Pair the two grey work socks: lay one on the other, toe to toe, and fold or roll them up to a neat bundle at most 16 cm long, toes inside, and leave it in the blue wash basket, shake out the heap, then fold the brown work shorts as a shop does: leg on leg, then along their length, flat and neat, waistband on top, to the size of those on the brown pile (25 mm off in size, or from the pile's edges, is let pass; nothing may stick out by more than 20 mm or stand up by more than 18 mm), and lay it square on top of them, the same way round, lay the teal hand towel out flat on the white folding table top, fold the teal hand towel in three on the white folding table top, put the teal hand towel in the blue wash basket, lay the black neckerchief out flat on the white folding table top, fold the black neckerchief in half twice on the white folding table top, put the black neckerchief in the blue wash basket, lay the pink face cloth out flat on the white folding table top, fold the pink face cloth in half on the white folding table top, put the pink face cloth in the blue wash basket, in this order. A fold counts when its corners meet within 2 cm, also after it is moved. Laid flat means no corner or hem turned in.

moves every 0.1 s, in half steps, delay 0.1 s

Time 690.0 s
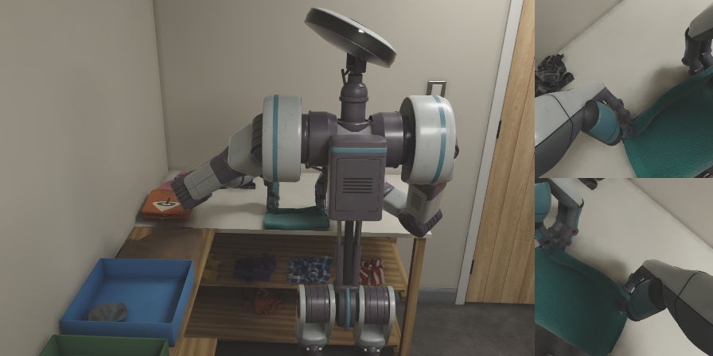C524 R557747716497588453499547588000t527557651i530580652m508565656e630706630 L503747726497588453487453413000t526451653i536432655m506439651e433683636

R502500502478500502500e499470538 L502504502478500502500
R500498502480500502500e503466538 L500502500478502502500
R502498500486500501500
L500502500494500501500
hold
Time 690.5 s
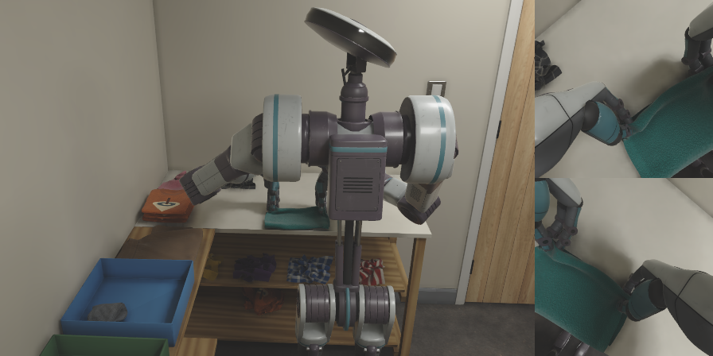C524 R557747715496580441499559581000t527557651i530580652m508565656e630700637 L503747726496580441487441420000t526451653i536432655m506439651e439682641

hold
hold
hold
Rt498520490i500494499m499487493 Lt499472488i493519492m500502499
Rt496504497i500497500m498499496 Lt497489495i494508496m500493501
Rt495485501i500500502m498512498 Lt496507499i496493499m500484503
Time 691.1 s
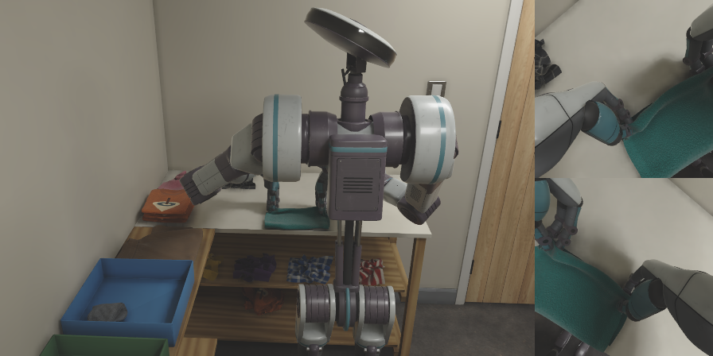C524 R557746715496581441499559581000t527557651i530581652m507565656e630700637 L503747726496581441488441420000t525451653i534432655m506439651e439682641

Rt494478502i500500502m499516499 Lt497515501i498488500m500484503
Rt494476503i500500502m500516500 Lt498517501i498487500m500483503
Rt497487501m500510500 Li498490500m500487502
Rt499497500m500502500 Lt500503500i499497500m500495500
Lm500500499
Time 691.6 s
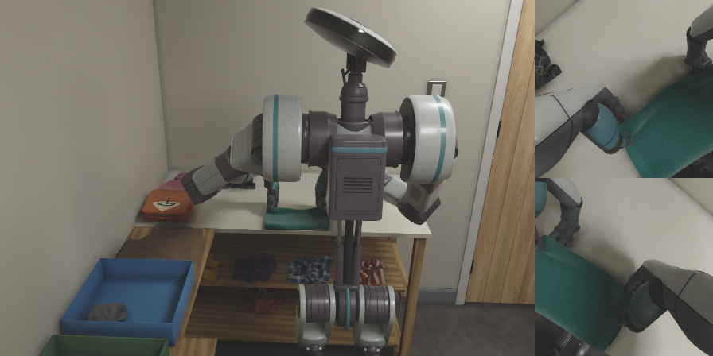C524 R557746715496581441499559581029t521533653i530581655m506583654e630700637 L503747726496581441488441420029t521467653i530418654m506417655e439682641

R498500500502500500500t501501501 L500502500502500500500m500501500
R498500500506500499500 L500500500506500499500t500499500
R500498500510500499500 L500498498510500499500t500499500m500499501
R500496500514500499500 L500496498516500499500t501495499i500502500m500501500
R502496502520500500500 L502494500520500498500t501491498i500505499m500502499
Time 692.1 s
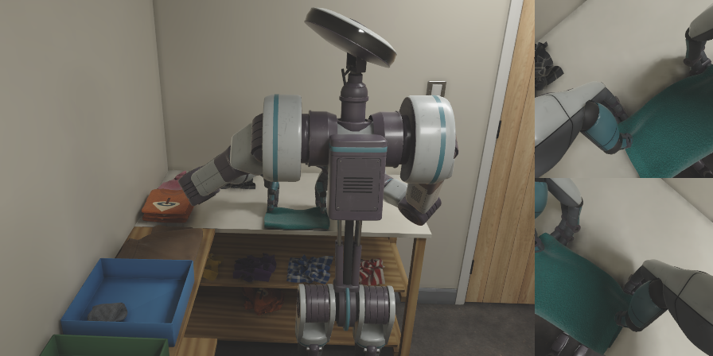C524 R557746716496584445499555584027t522534654i530581655m506582654e632701635 L503747726496584445487445417027t521465653i529418655m506418655e436682639

R502496504522500498500 L502494502522500498500
R501496510522500498500 L502494504522500498500t500496499
R500496518518500500500 L499496510518500498500t500501500i501500500
R502498522516500499500 L501498514516500497500t499503501i500499500
R502498524514500499500 L500496518514500499500t499504501
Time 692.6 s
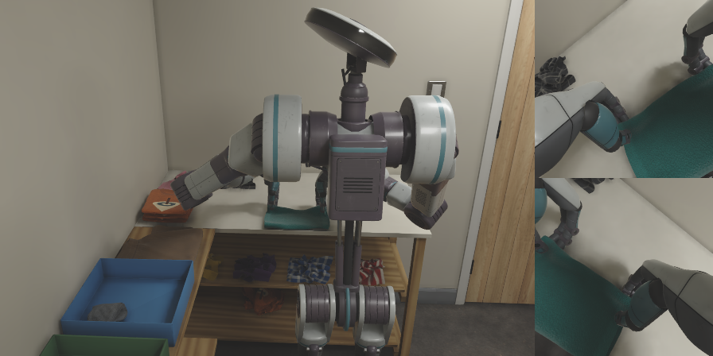C524 R557745719497592461499539592027t522534654i530581655m506582654e636703632 L504746728497592461486461409017t522458651i530423654m506420654e431683633

R502498528514500499500 L500496518514500499500i500498501m500499501
R502496528512500499500e505492508 L500494518512500499500t500505501i500497501
R502492526512500499500 L501492516512500499500
R502490524512500499500 L501490514512500499500i500498500
R501488516512500499500 L501488508512500499500
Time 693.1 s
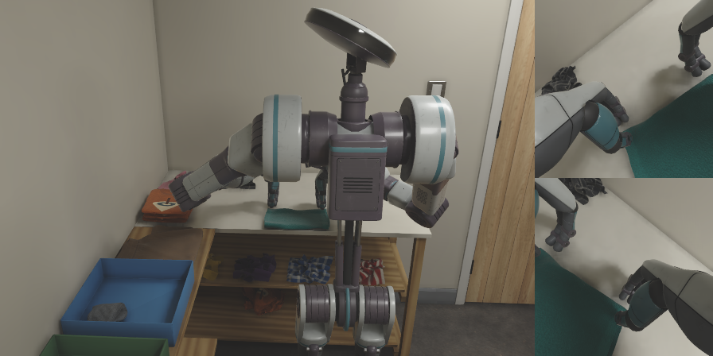C524 R558744727498596472500528596027t522534654i530581655m506582654e637701633 L504744733498596472486472405025t521464653i530420655m506419655e430683632

R501484506514500499500 L500486502512500499500
R500480498514500499500 L500482498514500499500e479492484
R500478496514500499500 L501478494514500499500
R500480498510500499500 L501480492510500499500
R500486498508500499500 L499486492506500499500
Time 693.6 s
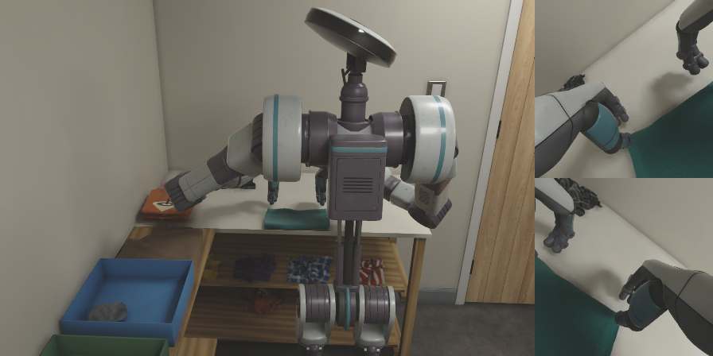C524 R558740728499599484500516599027t522534654i530581655m506582654e640702631 L504739734498599484486484402026t521465653i530419654m506419655e426682628

R498492500 L500492496504500498500
hold
hold
R500500500
hold
hold
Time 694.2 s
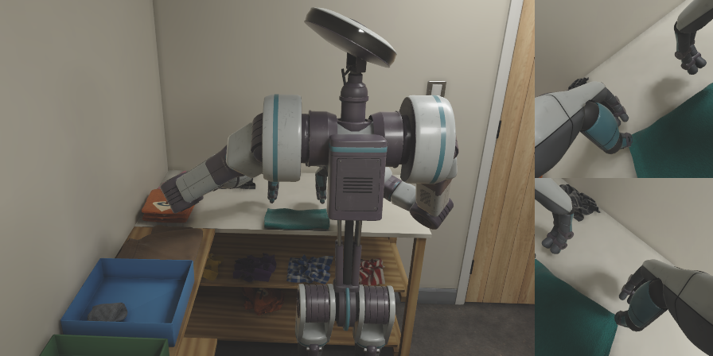C524 R558738728500599486500514599027t522534654i530581655m506582654e640702631 L504738733499599486486486402026t521465653i530419654m506419655e425682627

L494498497504502498500
L487496493510506499500
L477496488514510497500
L473496484518514496500
L468498479525516494500
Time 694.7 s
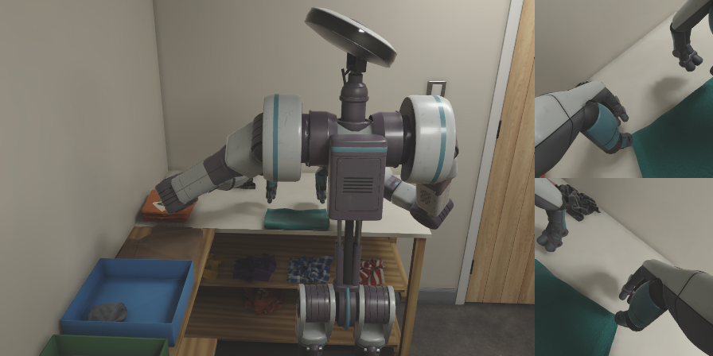C524 R558738728499599486500514599027t522534654i530581655m506582654e640702631 L500737732500600496479496402026t521465653i530419654m506419655e419680621

L464498477527518492500
L464500477529520493500
L464500479529520493500
L466504477527520490500
L466506477525522486500
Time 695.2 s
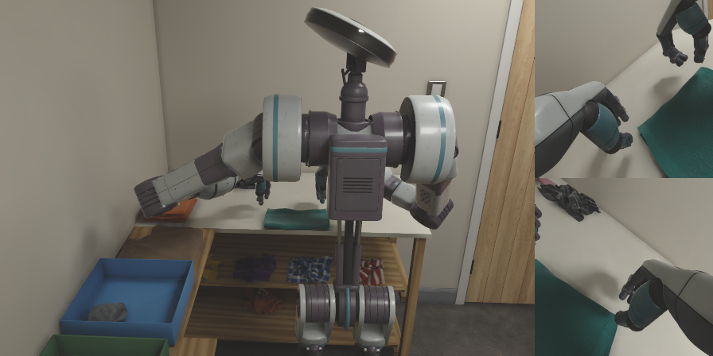C524 R558738728499599486500514599027t522534654i530581655m506582654e640702631 L492737727508598520463521409026t521465653i530419654m506419655e405675604

L466508479524522484500
L466512481522522484500
L468516481522522484500
L470518481524522482500
L469520483524522482500
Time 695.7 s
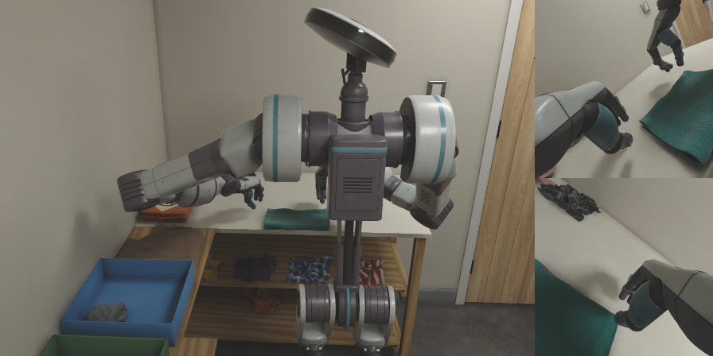C524 R558738728499599486500514599027t522534654i530581655m506582654e640702631 L484740722526589536451545425026t521465653i530419654m506419655e396663596

L467522485522520484500
L469522485519518486500
L477524486517518487500
L485518491513514489500
L489512493509510493500
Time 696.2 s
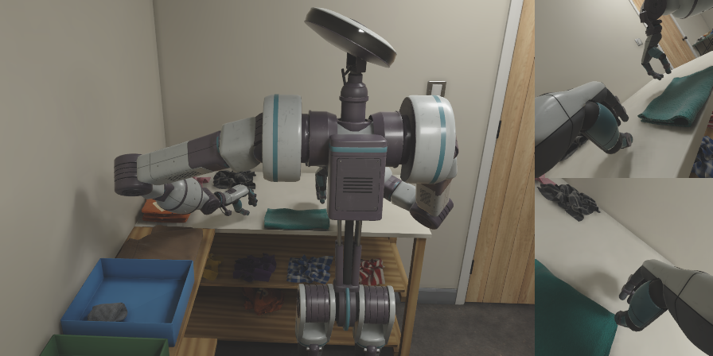C524 R558738728500599486500514599027t522534654i530581655m506582654e640702631 L478744719542578546447562442026t521465653i530419654m506419655e393654601

hold
hold
L502500502500500500500
hold
R498500500
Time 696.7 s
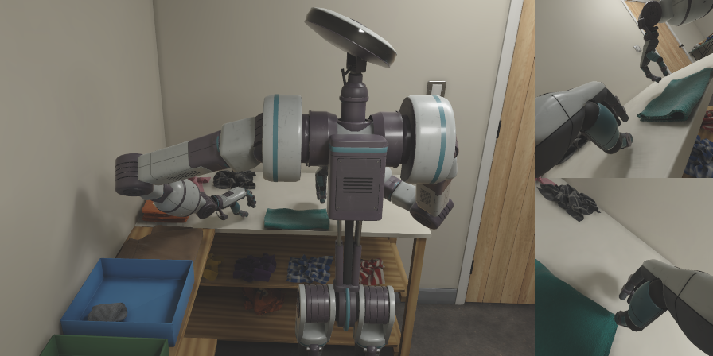C524 R558738728499599486500514599027t522534654i530581655m506582654e640702631 L477745719544577546447564445026t521465653i530419654m506419655e394655601

R488500501
R476500502502502500500
R458500502
R444500503504502500500
R427498504506502499500
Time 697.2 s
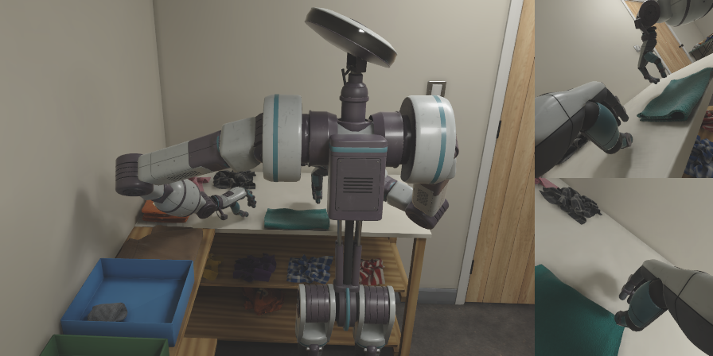C524 R550738729499599487501513599027t522534654i530581655m506582654e634703633 L477745719544577546447564445026t521465653i530419654m506419655e394655601

R419498503506504499500e442500521
R415498505
R417500505504502500500
R415502505506504501500
R415504503506504499500
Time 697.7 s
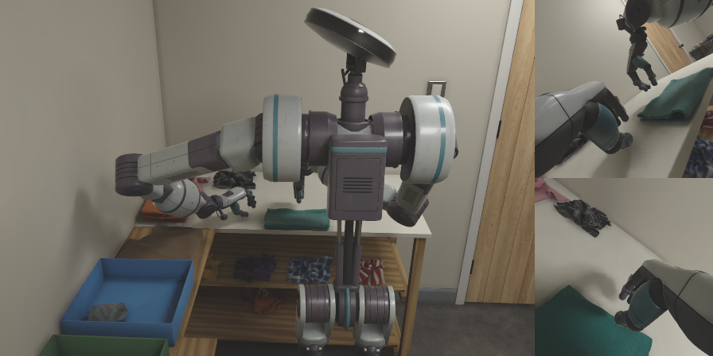C524 R529738730499600491504509600027t522534654i530581655m506582654e617703637 L477745719544577546447564445026t521465653i530419654m506419655e394655601

R415508503506502499500
R419510505506502501500e437492512
R425514503504502500500e443492511
R435510504504502500500e456484516
R450510500504502500500e472480518
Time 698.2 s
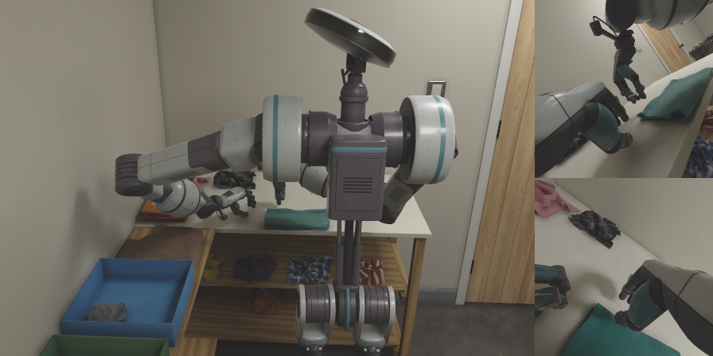C524 R509741731500600495506505600027t522534654i530581655m506582654e601700641 L477745719544577546447564445026t521465653i530419654m506419655e394655601

R468504501e486480517
R484504501e495490510 L500500498
hold
hold
hold
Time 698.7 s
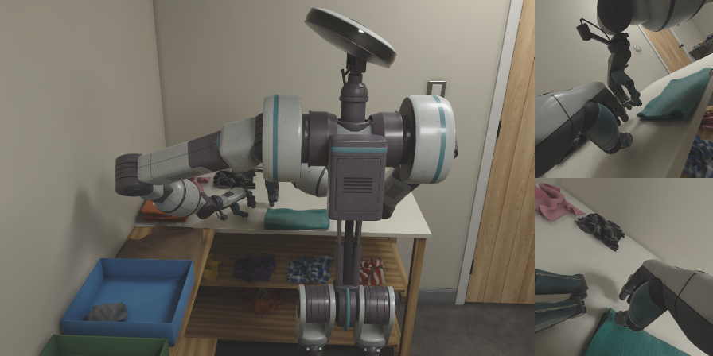C524 R504742731500600496507504600027t522534654i530581655m506582654e599698643 L477745719544577546447564445026t521465653i530419654m506419655e394655601

hold
hold
Rt497481499i500492500m500492501
Rt497480499
Ri500492500m500491500
Ri500494500m500494500
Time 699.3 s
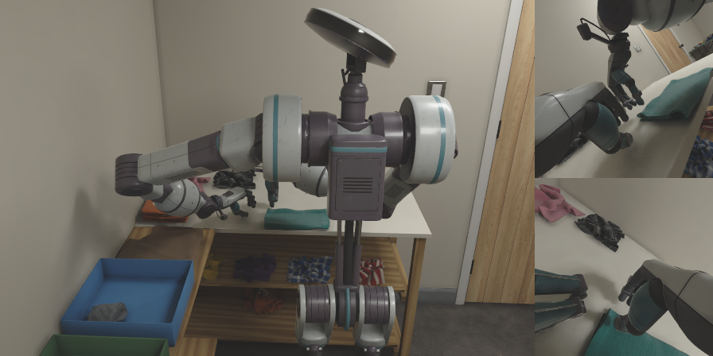C524 R504742731500600496507504600036t519518653i530574655m506575655e599698643 L477745719544577546447564445026t521465653i530419654m506419655e394655601

Ri500496499
hold
Rm500499499
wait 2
Rt503516500i500516500m500515500
Rt503512501i500519501
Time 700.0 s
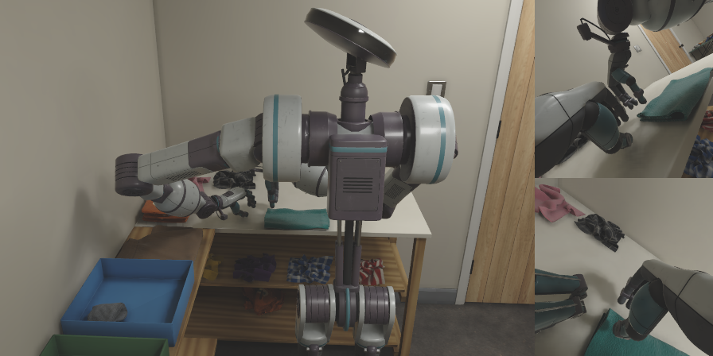C524 R504742731500600496507504600035t519515653i530570654m506570654e599698643 L477745719544577546447564445026t521465653i530419654m506419655e394655601

Rt502508500i500518500m500516500
Rm500510500
hold
hold
R498500498
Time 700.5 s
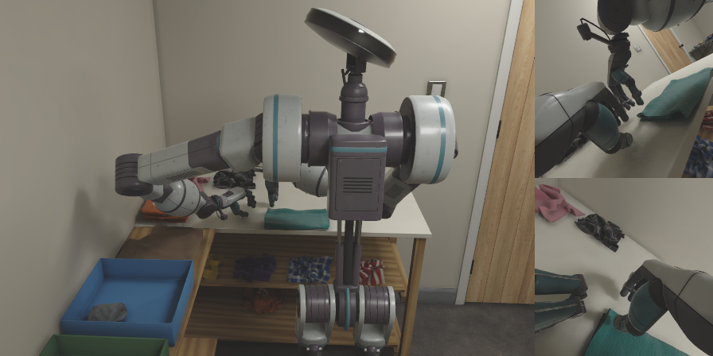C524 R504742731500600496507504600044t521526653i530590654m506590654e599698643 L477745719544577546447564445026t521465653i530419654m506419655e394655601

R497500494e505492507
R495500488498500500500e509488511
R495500486496500500500e511488513
R496506482494500499500e505494507
R495508484494500499500e502498502
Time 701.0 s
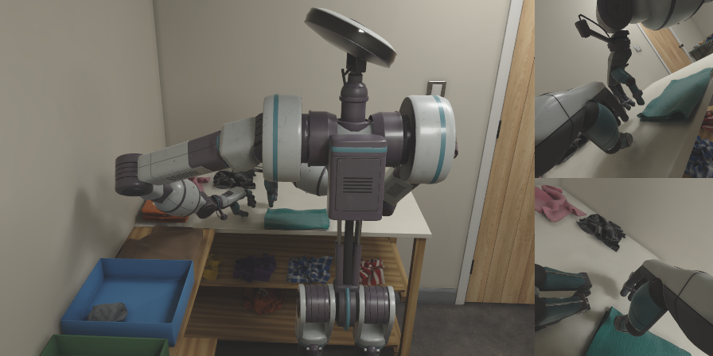C524 R503742729500600495507505600044t521526653i530591654m506591654e600696645 L477745719544577546447564445026t521465653i530419654m506419655e394655601

R495506488494500501500
R497514490494500501500
R499518492
R498514496496500500500
R500510498
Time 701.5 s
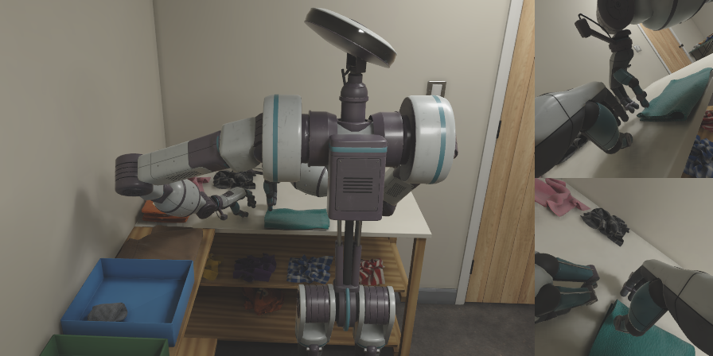C524 R502745726499600491507509599044t521526653i530591654m506591654e600697644 L477745719544577546447564445026t521465653i530419654m506419655e394655601

hold
hold
hold
hold
R500504502
R500508502
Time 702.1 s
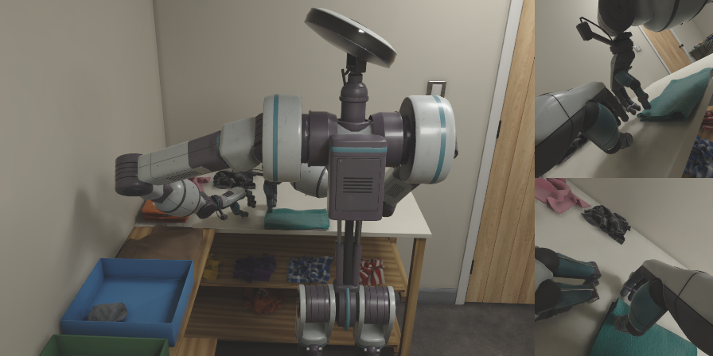C524 R503746726499599490507511599044t521526653i530591654m506591654e599697644 L477745719544577546447564445026t521465653i530419654m506419655e394655601

R500510500
R500508500
hold
R500502502
hold
hold
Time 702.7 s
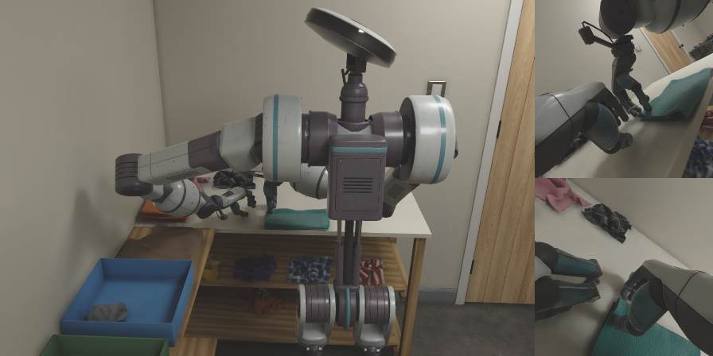C524 R503748726499599489507511599044t521526653i530591654m506591654e599697644 L477745719544577546447564445026t521465653i530419654m506419655e394655601

R500502500
R500504500
hold
R500502500
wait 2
Rt500503500i500497500m500497500
R500500504t500505500i500494500m500493500
Ri500491500m500495500
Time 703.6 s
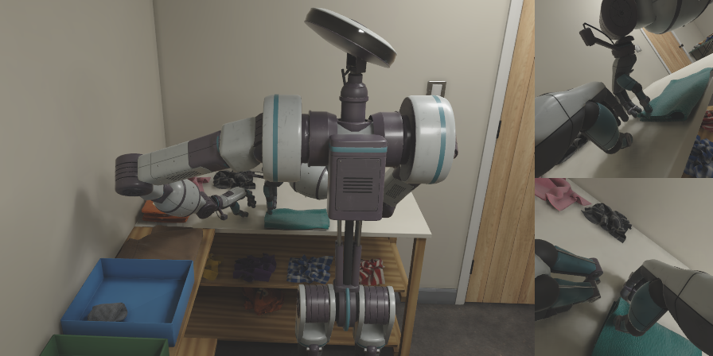C524 R503749726499599489507511599041t521527653i530589654m506589654e599697644 L477745719544577546447564445026t521465653i530419654m506419655e394655601

R499500506t500504500i500496500m500495500
Rt500503500i500496500m500496500e503492508
R500500504t500503500e507486513
Rt500503500e507490511
Rt500504500i500498500m500499500
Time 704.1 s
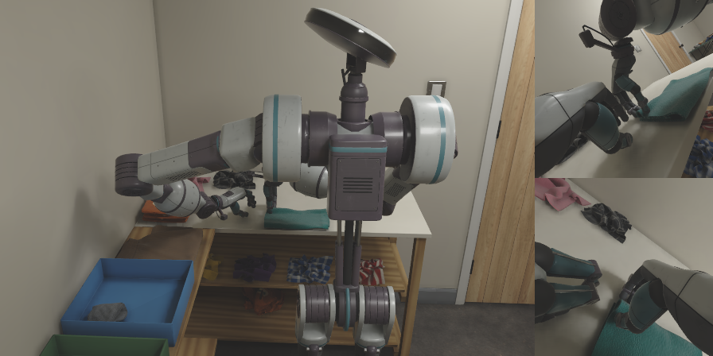C524 R502749727499599490507510599029t521532653i530581654m506581654e600695646 L477745719544577546447564445026t521465653i530419654m506419655e394655601

R500502500t501515496i500490497m500495498
Rt502525492i500483495m500491497
Rt502519494i500487496
Rt501506499i500496500m500497500
Rt500500501i500499500
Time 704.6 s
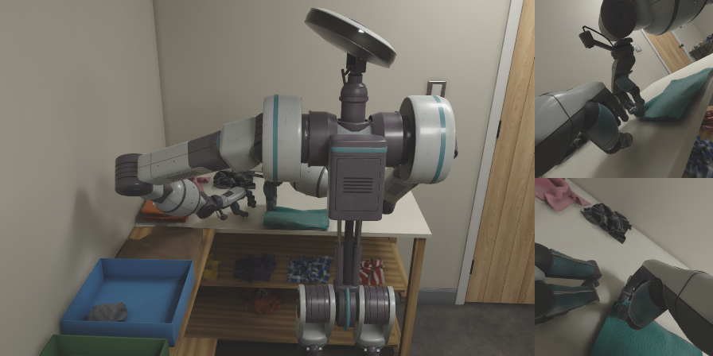C524 R502749727499599489507511599004t522548649i530571652m506573652e600695646 L477745719544577546447564445026t521465653i530419654m506419655e394655601

Rt500498502i500500501m500501502
Rt500497501
Rt500496502i500500501
Rm500499500
Rt500497501i500501500
hold
Ri500501501m500500501
R500496500496500502500t500507498i500495499m500497499
R500488502490500501500t502517495i499488496m501493498e501482516
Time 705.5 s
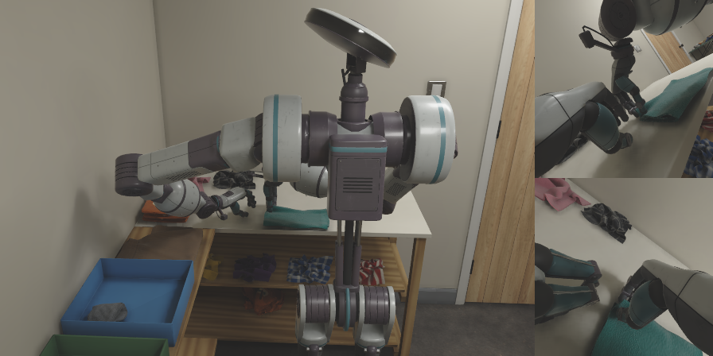C524 R502749727499599489507512599009t522543652i530572654m506573654e600695646 L477745719544577546447564445026t521465653i530419654m506419655e394655601

R500484502486500501500t503527490i499482493m501490496e500470526
R500486500484500501500t503525490i499483493e500468526
R500492496482500502500t503525490i500483493m500493497e498474520
R501492492482500502500i500482493m500493497e498478520
R499494490482500500500t503525489m500492497e498478518
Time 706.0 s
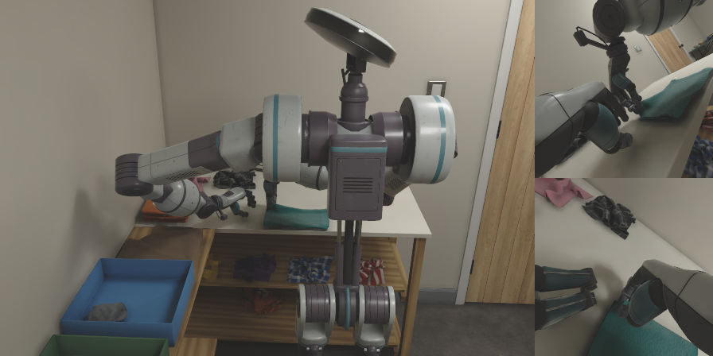C524 R502745726498597475507525597000t522548651i529569653m506568652e599688652 L477745719544577546447564445026t521465653i530419654m506419655e394655601

R499498486482500500500t503526489i500481492e497482516
R499498488486500501500i500481492m501492497e499486510
hold
Ri499480492m500492497
Rt503527488
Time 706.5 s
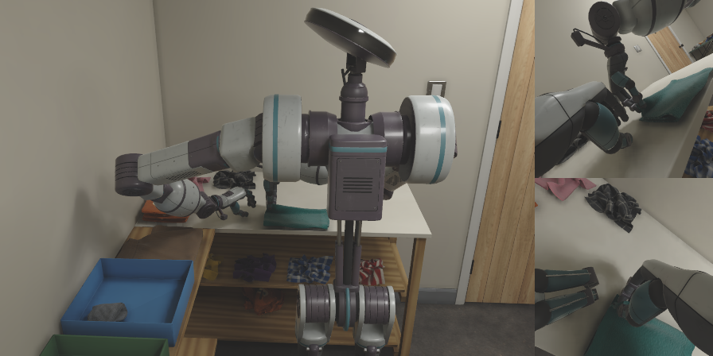C524 R502745723498594466507534594000t523548652i529568654m506567653e599685654 L477745719544577546447564445026t521465653i530419654m506419655e394655601

hold
Rt503528488m501492496
hold
Ri499480491
R498504496496500500500t502529488e501492506
R499506494494500501500e501486510
R500506496492500501500e503484510
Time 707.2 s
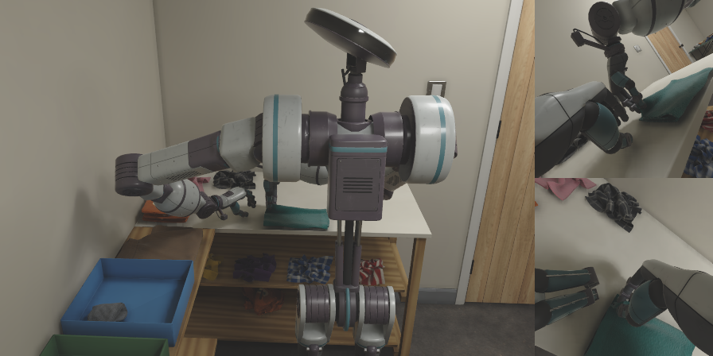C524 R502745723498593464506536593000t523548652i531568654m506566653e599684655 L477745719544577546447564445026t521465653i530419654m506419655e394655601

R500504498492500501500m501491496e501484510
R500508496492500499500e501486512
R500508496494500499500e501486510
R498506496494500501500e501486510
R498502496494500501500e501486508
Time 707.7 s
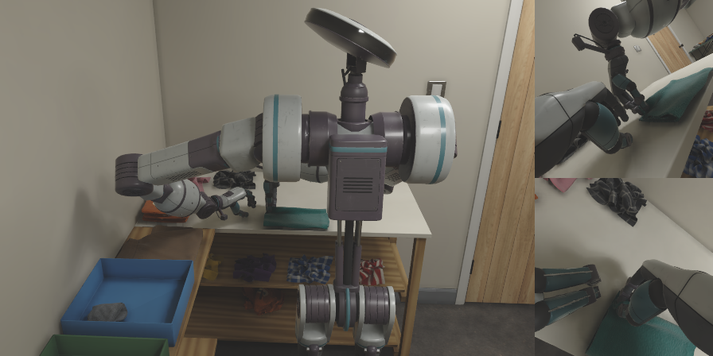C524 R502747721497591459506541591000t523548652i531568654m507566653e599680658 L477745719544577546447564445026t521465653i530419654m506419655e394655601

hold
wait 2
R500502500
R500500500
R500494498
R502488496502500500500
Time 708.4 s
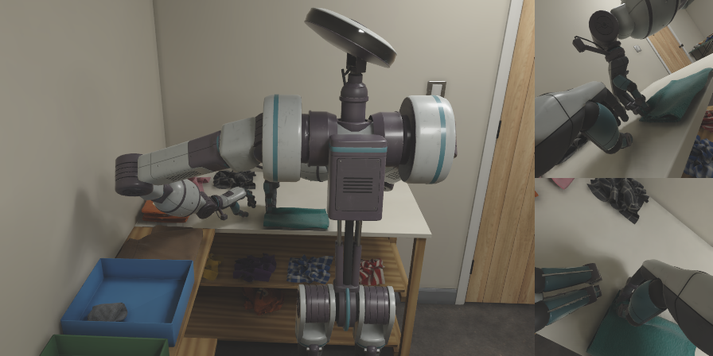C524 R502747721497590457506544590000t523547652i531568654m507566653e600679658 L477745719544577546447564445026t521465653i530419654m506419655e394655601

R503482494506500501500
R503476492508498499500
R503472488508498499500
R503472484506500499500
R502474482506500501500
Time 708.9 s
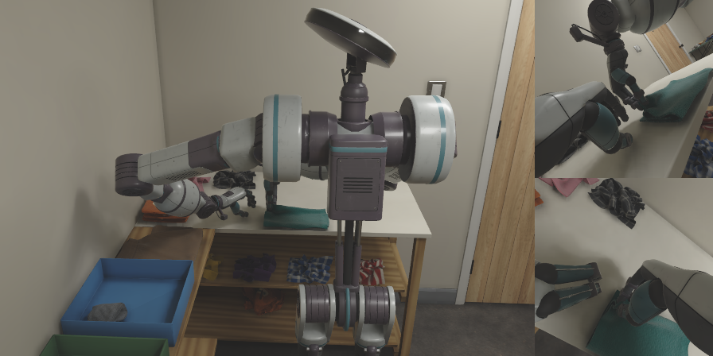C524 R503742719497592462506538592000t523548652i531568654m507566653e604679659 L477745719544577546447564445026t521465653i530419654m506419655e394655601

R502474480504500500500
R504476476502500498500
R504478472502500498500
R503482470e518498500
R502486472
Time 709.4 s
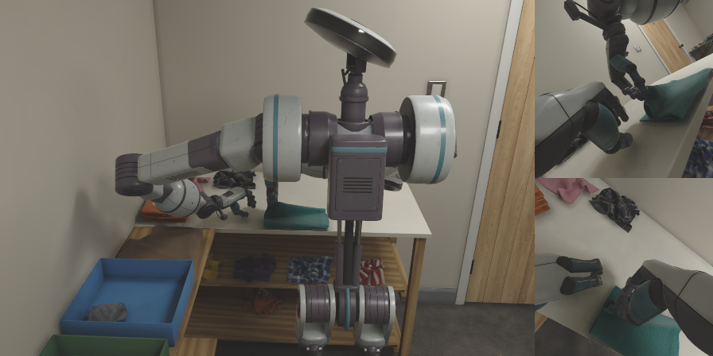C524 R504735713498594466506534594000t523548652i531568654m507566653e608680658 L477745719544577546447564445026t521465653i530419654m506419655e394655601

R504488476500500500500
R502492478
R501494484
R499496490
R501498494
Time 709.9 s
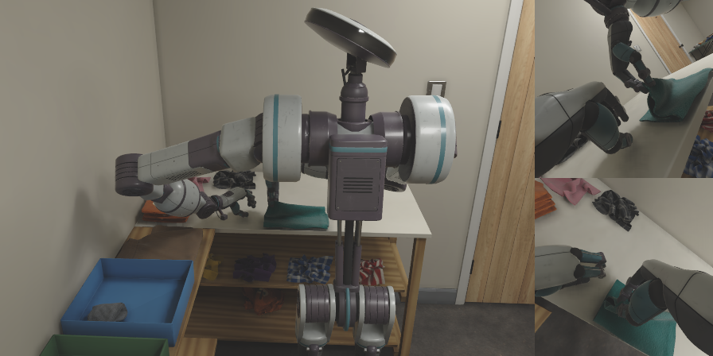C524 R504733708498594466506534594000t523548652i531568654m507566653e611680658 L477745719544577546447564445026t521465653i530419654m506419655e394655601

hold
R500500500
hold
R500498500
R500494496
R503490492502500500500
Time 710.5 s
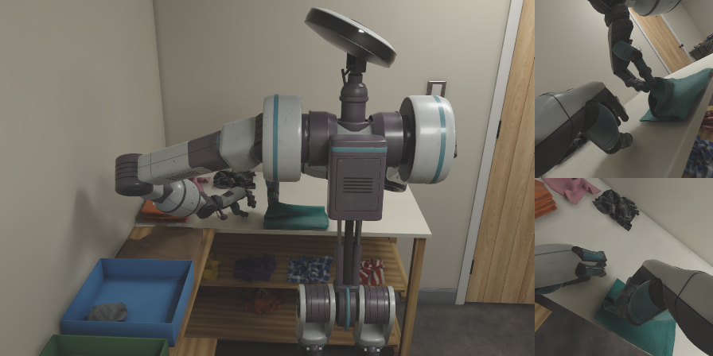C524 R504733707498594466506534594000t523548652i531568654m507566653e611680658 L477745719544577546447564445026t521465653i530419654m506419655e394655601

R503484488506500501500
R503480484508500501500
R504478478508500499500
R504480476506500499500i498479491
R502482474506500499500
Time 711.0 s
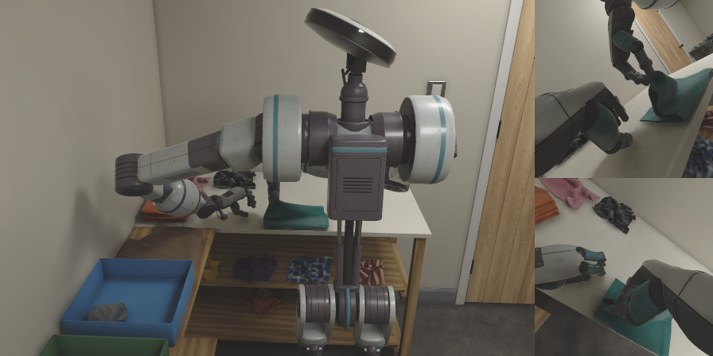C524 R505728703498596471506529596000t523548652i531568654m507566653e614681657 L477745719544577546447564445026t521465653i530419654m506419655e394655601

R502484472e512498501
R502486472504500500500e510498501
R504490478
R504494482502500498500
R501496488
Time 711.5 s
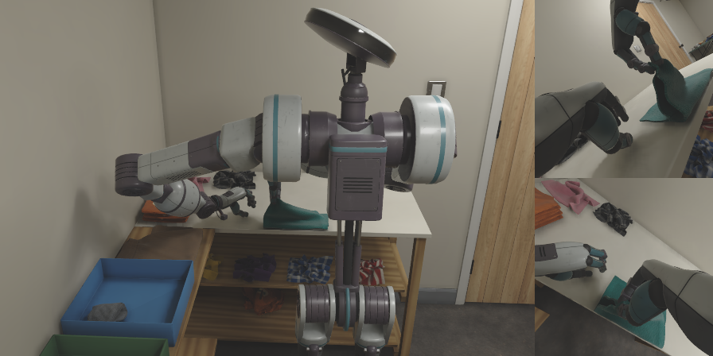C524 R506725697498597475506525597000t522548652i529568654m506566653e616681657 L477745719544577546447564445026t521465653i530419654m506419655e394655601

hold
hold
hold
hold
R500500498498500502500
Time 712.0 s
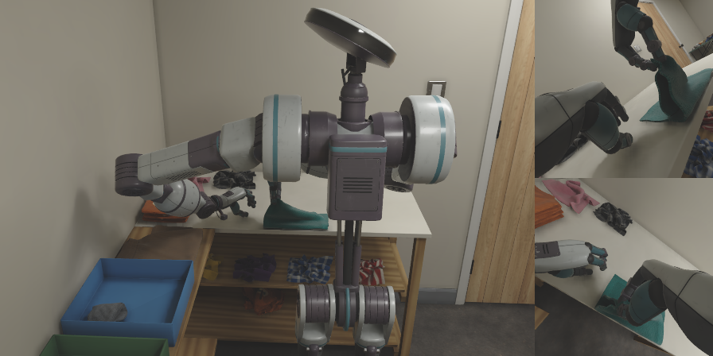C524 R506724696499597475506525597000t522548652i529568654m506566653e616681657 L477745719544577546447564445026t521465653i530419654m506419655e394655601

R501500494496500502500
R501500490492500501500
R501498490490500501500
R499498488486500501500t503529487
R499500486484500501500
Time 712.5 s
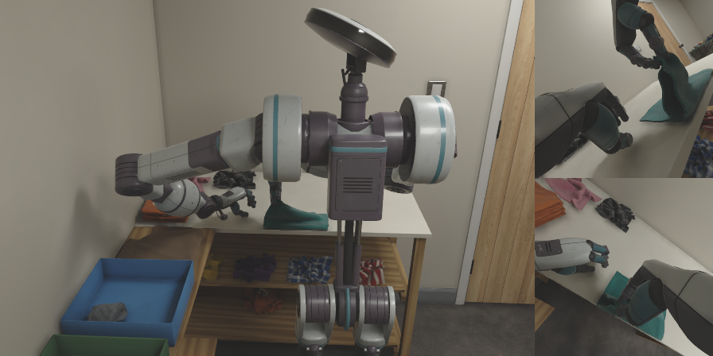C524 R506724693497595468506532595000t522548652i529568654m506566653e616682656 L477745719544577546447564445026t521465653i530419654m506419655e394655601

R499502484484500501500e498494504
R499502484486500501500e501486508
R499502488486500501500e503484510
R499504488486500501500e501488508
R499506492490500501500e501494506
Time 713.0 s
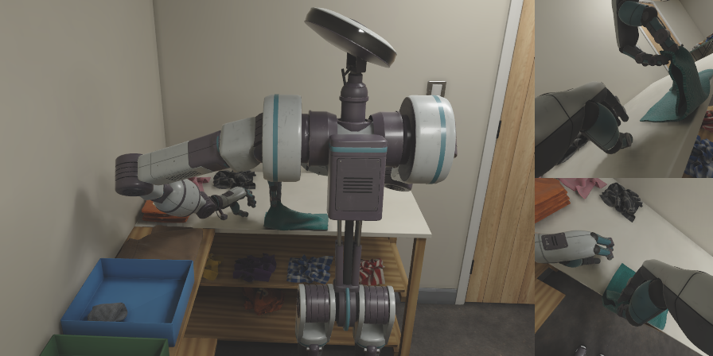C524 R506725689497590456506544589000t522547652i529568654m506566653e616679658 L477745719544577546447564445026t521465653i530419654m506419655e394655601

R499504494494500501500
hold
hold
hold
hold
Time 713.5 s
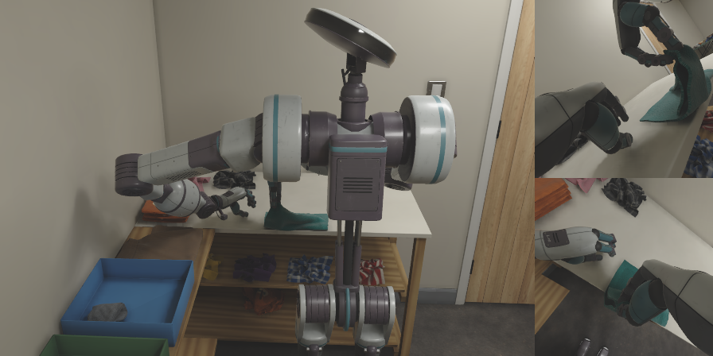C524 R505725688496588453506547588000t522547652i529568654m506566653e616679658 L477745719544577546447564445026t521465653i530419654m506419655e394655601

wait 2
R500498504502500500500
R501498506504500498500
R501496512508500499500
R503496516512500499500
R504498522516500499500
R505498529516500497500
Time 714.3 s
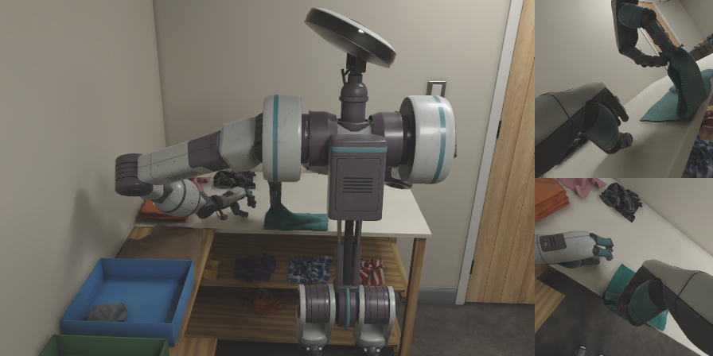C524 R506724692497592461506539592000t522548652i529568654m506566653e617678659 L477745719544577546447564445026t521465653i530419654m506419655e394655601

R505500533514500497500
R505504535510500499500
R505514539504500500500
R504522543
R504528545496500500500e494494503
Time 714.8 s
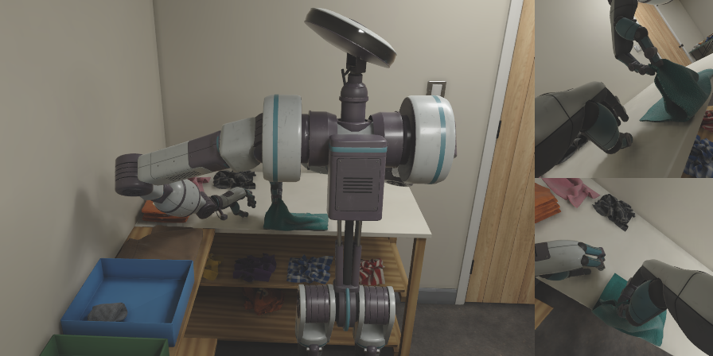C524 R507727702498595467506533594000t522548652i529568654m506566653e616676660 L477745719544577546447564445026t521465653i530419654m506419655e394655601

R504530543e494494503
R504530543496500502500e492496503
R502532540
R500532540498500502500
R497532538498500500500
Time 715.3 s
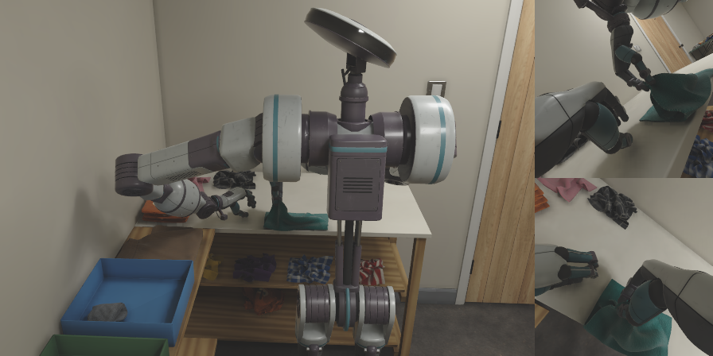C524 R508735712498593464506536593000t522548652i529568654m506566653e613676661 L477745719544577546447564445026t521465653i530419654m506419655e394655601

R493534536498500500500
R491534531
R488532527
R486528521
R487522515
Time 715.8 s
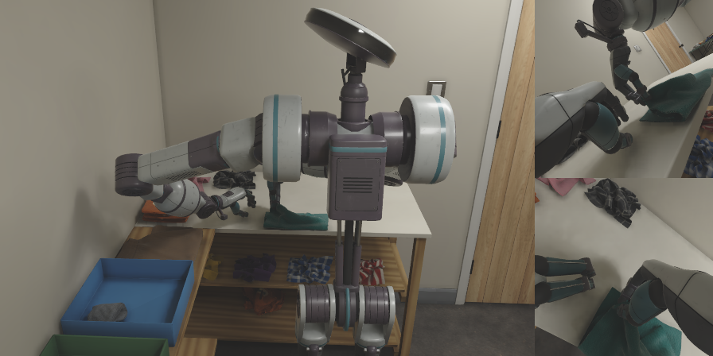C524 R505743720498593462506538592000t522548652i529568654m506566653e606677660 L477745719544577546447564445026t521465653i530419654m506419655e394655601

R489514509
R493508505500500500500
hold
hold
hold
